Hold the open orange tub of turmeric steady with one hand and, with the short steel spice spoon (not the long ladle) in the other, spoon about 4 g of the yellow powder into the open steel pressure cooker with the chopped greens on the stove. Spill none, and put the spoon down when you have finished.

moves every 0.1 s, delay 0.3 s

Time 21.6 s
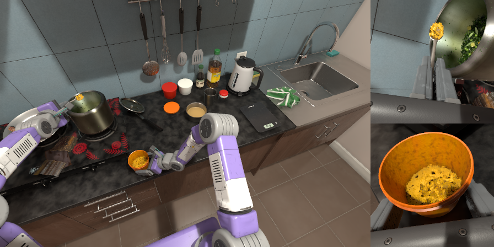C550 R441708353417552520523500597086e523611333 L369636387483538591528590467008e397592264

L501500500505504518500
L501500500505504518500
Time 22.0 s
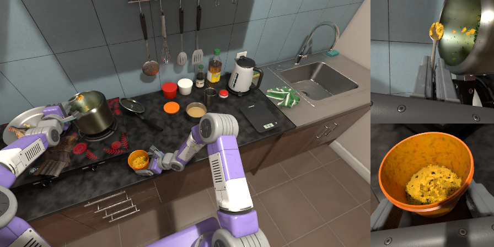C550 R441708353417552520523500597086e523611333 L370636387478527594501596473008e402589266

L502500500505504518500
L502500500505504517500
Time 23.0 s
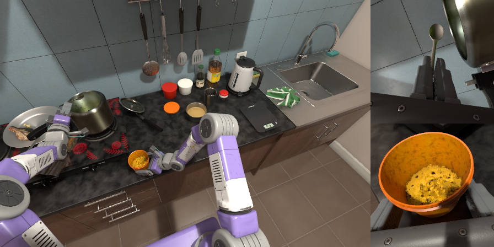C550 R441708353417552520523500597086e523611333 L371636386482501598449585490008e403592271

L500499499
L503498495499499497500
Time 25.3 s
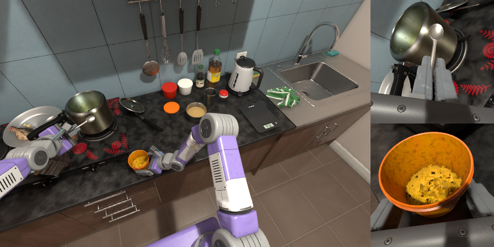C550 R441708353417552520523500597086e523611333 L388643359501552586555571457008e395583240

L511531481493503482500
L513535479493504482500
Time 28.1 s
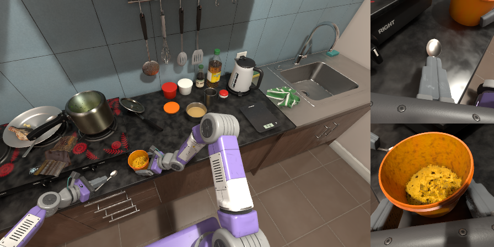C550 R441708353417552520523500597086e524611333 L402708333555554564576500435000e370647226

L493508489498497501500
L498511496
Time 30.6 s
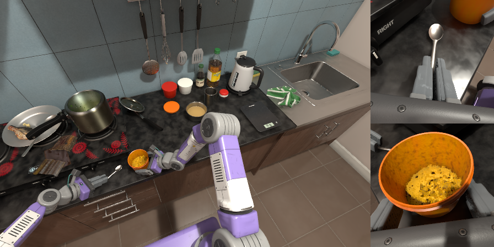C551 R441708353417552520523500597086e523611333 L402710334554557562575500434008e370646229

L500500500500501500500
hold
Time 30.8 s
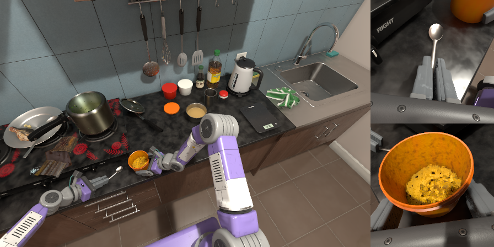C550 R441709353417552520523500597086e523612334 L402711334554557562575500434008e370647229

R500500500500500500510 L500500501500500500526
hold
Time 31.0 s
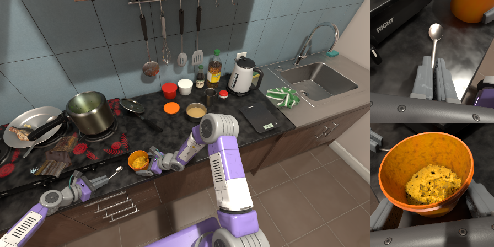C550 R441709353417552520523500597086e523612333 L402711334554557562575500434008e370647229

L500500500
hold
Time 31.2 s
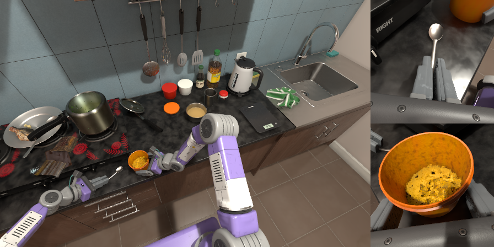C550 R441709353417552520523500597086e523612333 L402711334554557561575500434008e370647230

hold
hold
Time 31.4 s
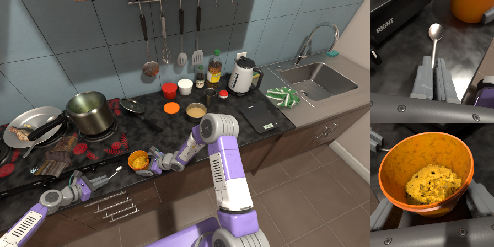C550 R441709353417552520523500597093e523612333 L402711334554557561575500434009e370647230

R501500500 L500499500
R506498499 L499494499
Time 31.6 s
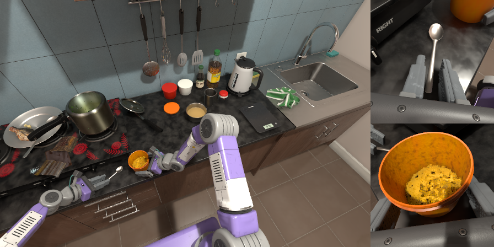C550 R441709353417552520523500597094e523612333 L402711334554557561575500434031e370646229

R513495497 L498486498
R521490495 L496477495
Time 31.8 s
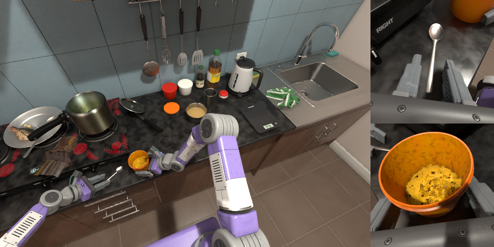C550 R441709353417552520523500597094e523612333 L402711334554557561575500434034e370646229

R526484494 L495471493
R526474494 L492464490e501479487
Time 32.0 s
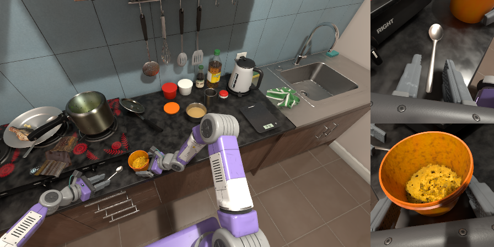C551 R443709352417552520523500597094e525611333 L402709334554557561575500434034e370644229

R524466494 L490460488
R521464495 L489462488
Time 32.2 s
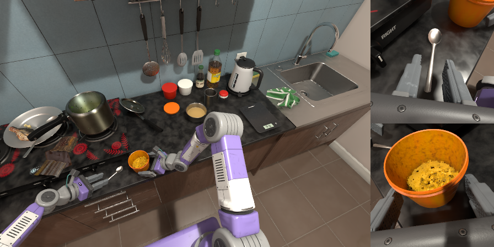C551 R448706351417552520523500597094e530607332 L401703332554558562575500434034e370640226

R517467496 L491467489
R513475497 L493475492
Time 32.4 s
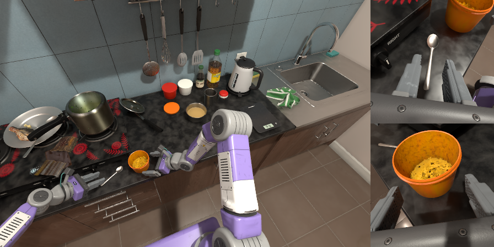C550 R452701350417552520523500597094e532603330 L400697331554558561575500434034e370637225

R509482498 L495482495
R504490499 L497490497
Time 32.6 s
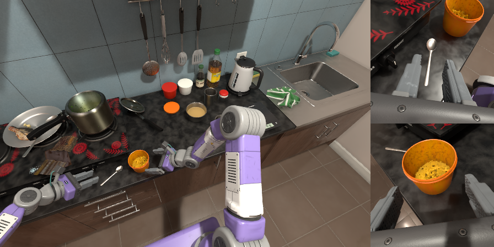C550 R458691349417552520523500597094e540593323 L397686328554558562575500434034e371629220

hold
hold
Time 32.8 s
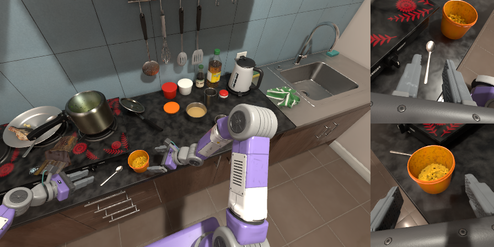C550 R460687348417552520523500597094e541591321 L395682326554558562575500434034e371627219

hold
hold
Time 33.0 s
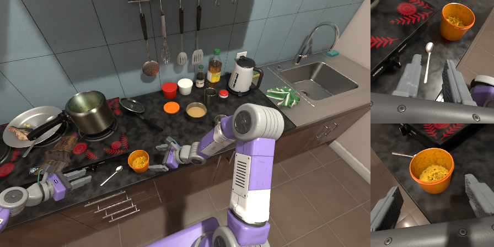C550 R461684348417552520523500597094e542589319 L395680326554558561575500434034e372625218

hold
R500500500
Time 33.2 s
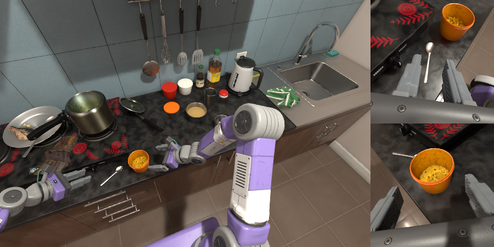C550 R461685348417552520523500597094e543589319 L395680326554557561575500434034e372626218

hold
hold
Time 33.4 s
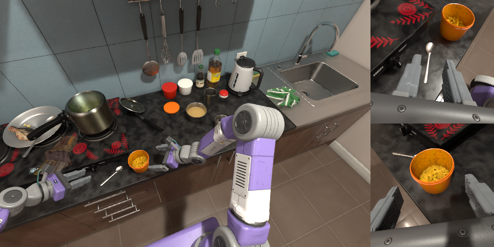C550 R461684348417552520523500597094e543589319 L395680326554557561575500434034e372626218

hold
hold
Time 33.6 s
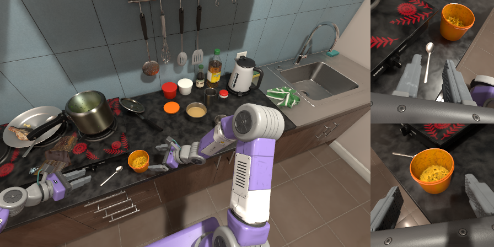C550 R461685348417552520523500597094e543589319 L395680326554557561575500434034e372626218

hold
hold
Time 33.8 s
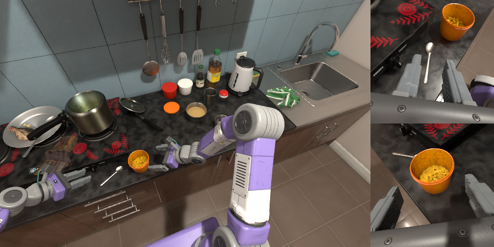C550 R461685348417552520523500597094e543589319 L395680326554557561575500434034e372626218

done
